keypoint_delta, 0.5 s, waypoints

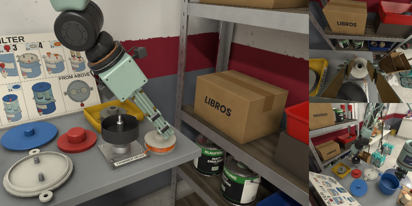R 21 354 615, 51 83 23, 40 0 -91, 54. Camera 423, 1 42 91, 100 -1 0

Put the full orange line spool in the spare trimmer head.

R501512500499501499500501499
